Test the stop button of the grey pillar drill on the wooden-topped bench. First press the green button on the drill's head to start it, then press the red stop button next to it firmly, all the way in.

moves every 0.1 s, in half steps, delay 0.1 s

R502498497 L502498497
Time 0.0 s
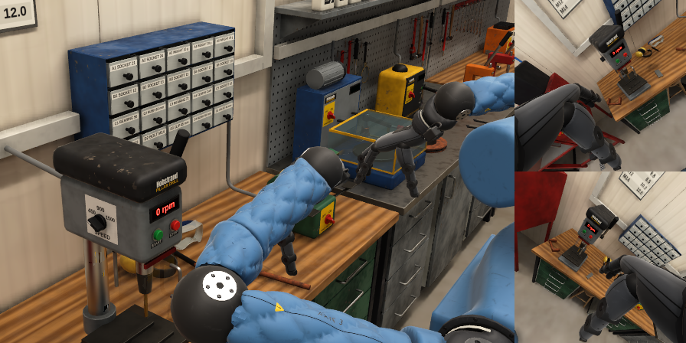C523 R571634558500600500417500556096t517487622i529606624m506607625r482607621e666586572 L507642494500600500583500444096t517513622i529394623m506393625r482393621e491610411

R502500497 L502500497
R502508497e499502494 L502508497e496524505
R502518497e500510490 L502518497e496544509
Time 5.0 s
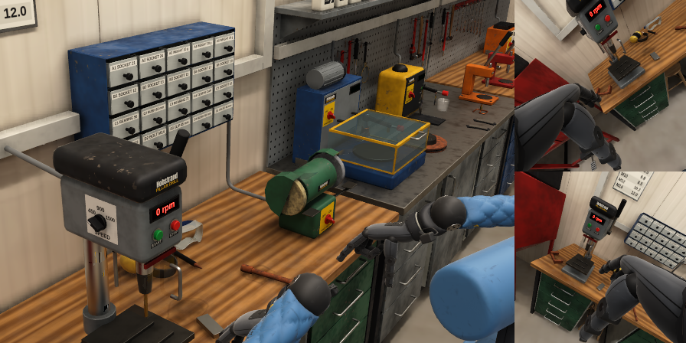C523 R566689567466594493418475552071t517487622i529605624m506544575r487540567e677661578 L507697494500600500583500444096t517513622i529394623m506393625r482393621e488682421

R475502531497494535500
R472502532499494536500
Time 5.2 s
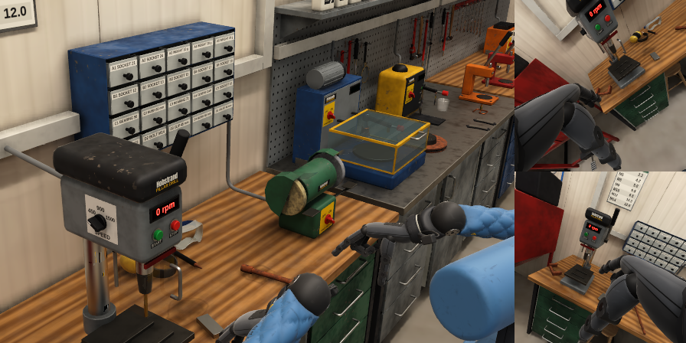C523 R563690571454588490421464550071t517487622i529605624m506544575r487540567e678676582 L507697494500600500583500444096t517513622i529394623m506393625r482393621e488682421

R465502531501494536500
R458502531501494536500
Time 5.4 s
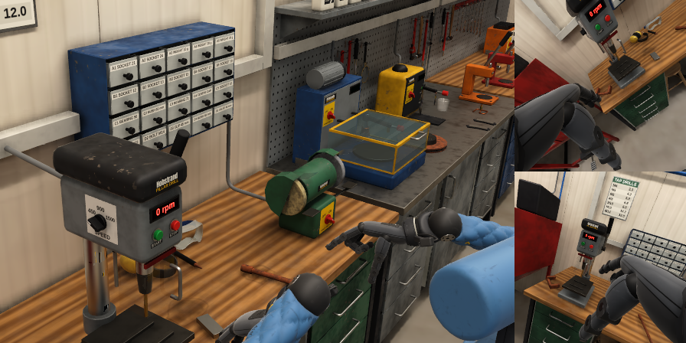C523 R560690574445583489424457549071t517487622i529605624m506544575r487540567e676691583 L507697494500600500583500444096t517513622i529394623m506393625r482393621e488682421

R452502529504494532500
R451502526506496529500e475532507
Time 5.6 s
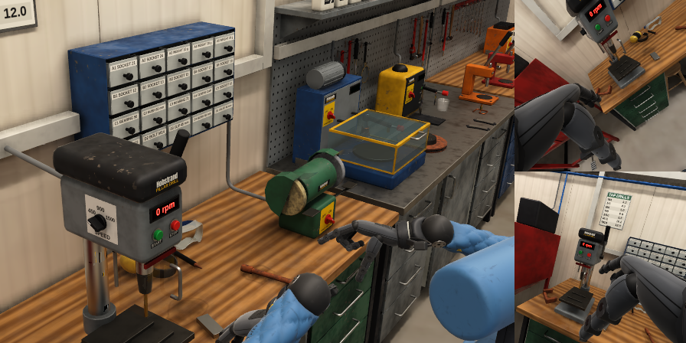C523 R553690579432573487431444547071t517487622i529605624m506544575r487540567e675697583 L507697494500600500583500444096t517513622i529394623m506393625r482393621e488682421

R442502525509496529500e443580511
R422504525513494529500
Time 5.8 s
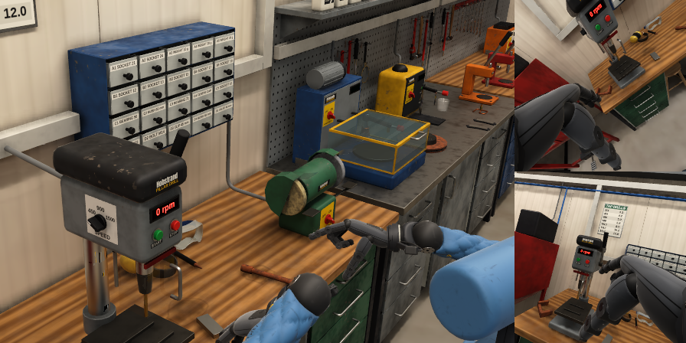C523 R549690581427567488435438545071t517487622i529605624m506544575r487540567e673700584 L507696494500600500583500444096t517513622i529394623m506393625r482393621e488682421

R408504522518496526500
R402500516522498521500
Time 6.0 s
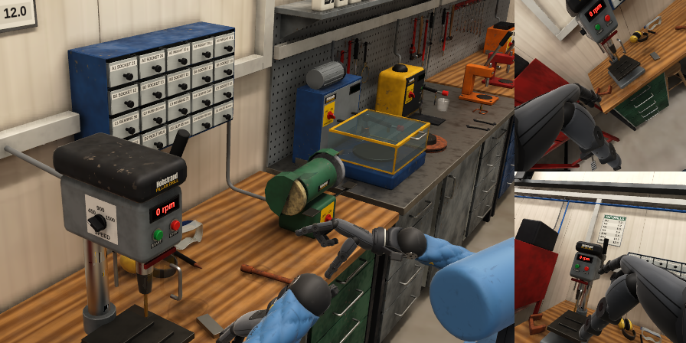C523 R537691585419558489443427538071t517487622i529605624m506544575r487540567e664711585 L507697494500600500583500444096t517513622i529394623m506393625r482393621e488682421

R401500510524500515500
R401498507526502512500
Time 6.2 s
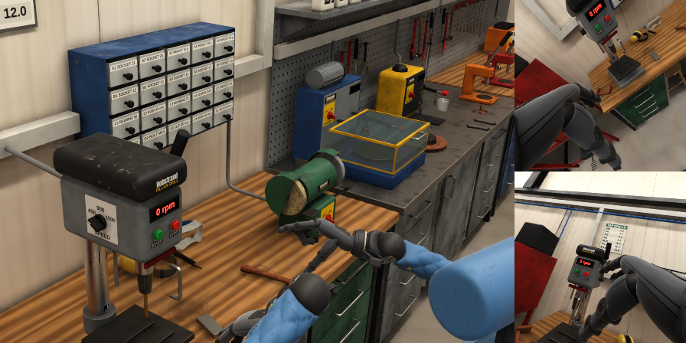C523 R526691587415553494448420531071t517487622i529605624m506544575r487540567e651719586 L507697494500600500583500444096t517513622i529394623m506393625r482393621e488682422

R399498503527504507500
R398498501528504503500
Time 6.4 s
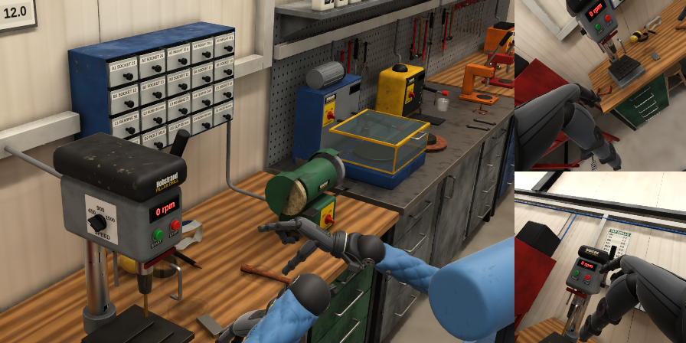C523 R517691588414550498451417525071t517487622i529605624m506544575r487540567e640723585 L507697494500600500583500444096t517513622i529394623m506393625r482393621e488682421

R399498496530506499500
R400498494530508497500
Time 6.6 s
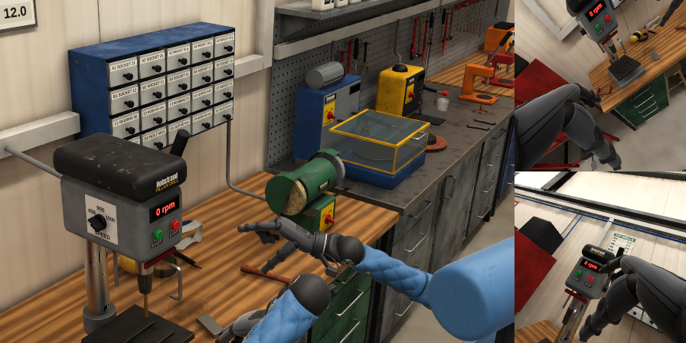C523 R502692588413549506452414514071t517487622i529605624m506544575r487540567e628723585 L507697494500600500583500444096t517513622i529394623m506393625r482393621e488682421

R400498492531510495500
R400496492533510492500
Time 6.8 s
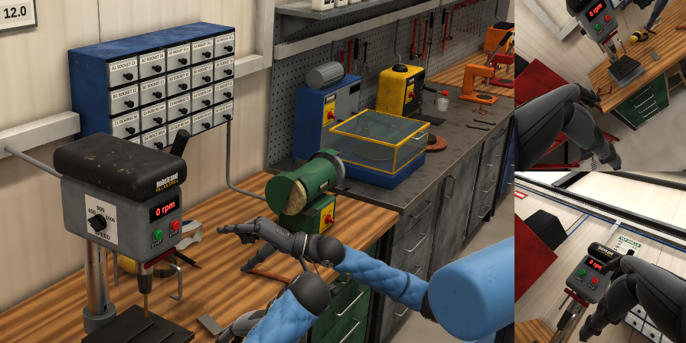C523 R493692588414550512451413507071t517487622i529605624m506544575r487540567e617722583 L507697494500600500583500444096t517513622i529394623m506393625r482393621e488682421

R413496491529510491500
R434496492522508494500
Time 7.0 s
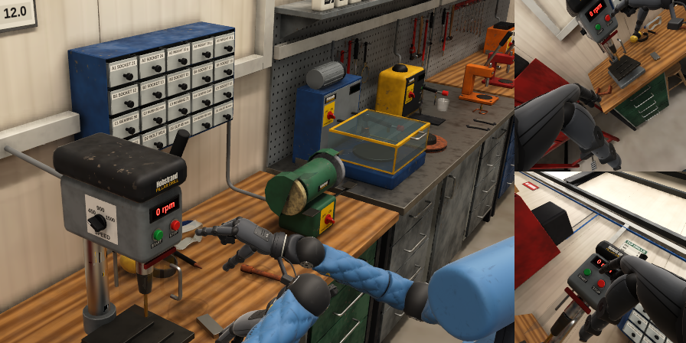C523 R479692587417550523448415496071t517487622i529605624m506544575r487540567e606719580 L507697494500600500583500444096t517513622i529394623m506393625r482393621e488682421

R462498495514506495500
hold
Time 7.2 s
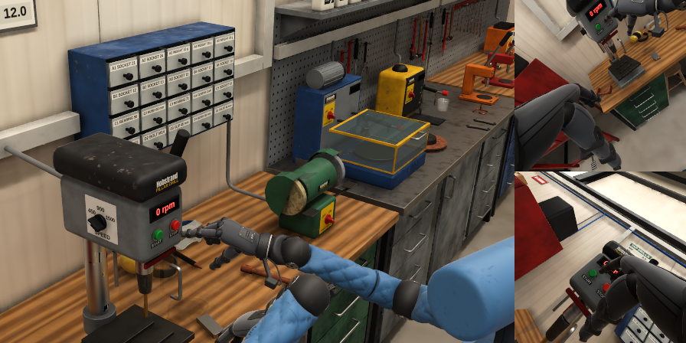C523 R473692586418550528446416491071t517487622i529605624m506544575r487540567e598717577 L507697494500600500583500444096t517513622i529394623m506393625r482393621e488682422

R503498502
hold
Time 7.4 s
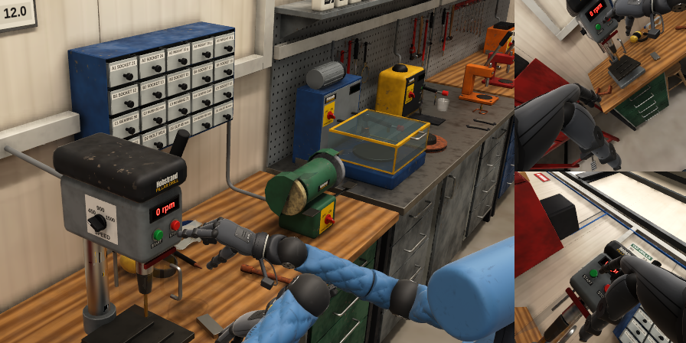C523 R471692586419550530445417490071t517487622i529605624m506544575r487540567e596716576 L507697494500600500583500444096t517513622i529394623m506393625r482393621e488682421

hold
hold
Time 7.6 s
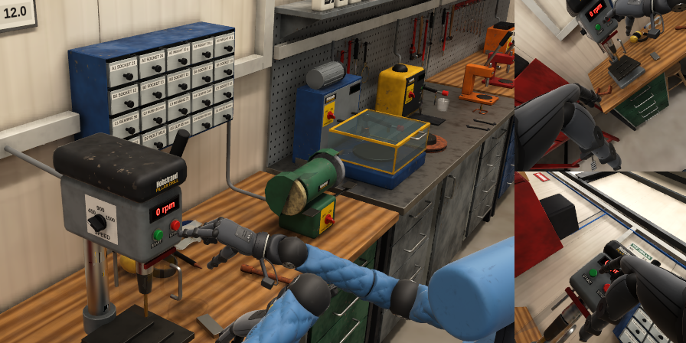C523 R472692586419550530445417490071t517487622i529605624m506544575r487540567e596716576 L507697494500600500583500444096t517513622i529394623m506393625r482393621e488682421

hold
R504496498
hold
R504496498502500501500
hold
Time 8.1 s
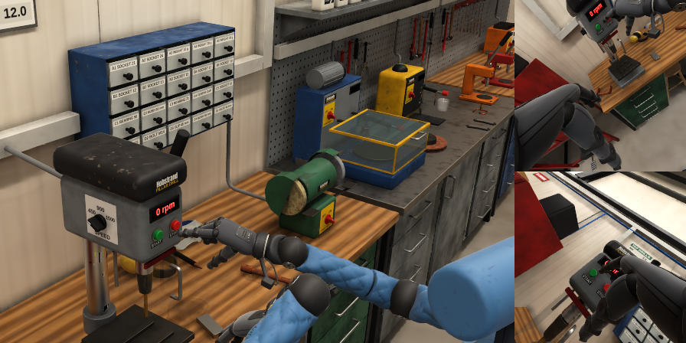C523 R472692586419550530445417491071t517487622i529605624m506544575r487540567e596716576 L507697494500600500583500444096t517513622i529394623m506393625r482393621e488682421

hold
R477504494
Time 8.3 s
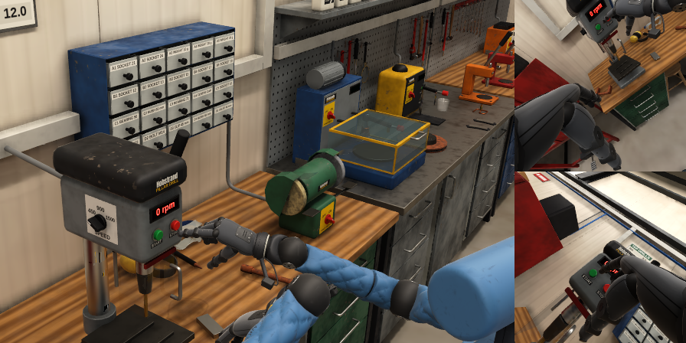C523 R472692586419550530445417490071t517487622i529605624m506544575r487540567e596716576 L507697494500600500583500444096t517513622i529394623m506393625r482393621e488682421

R454512489
R453512490500500500500
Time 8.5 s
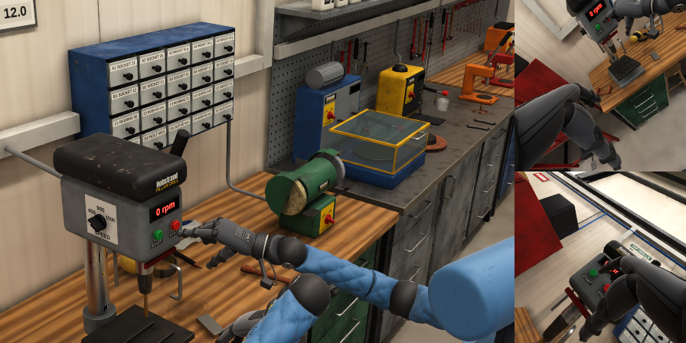C523 R470692586419550530445417490071t517487622i529605624m506544575r487540567e594716575 L507697494500600500583500444096t517513622i529394623m506393625r482393621e488682421

R463504500
R475500507
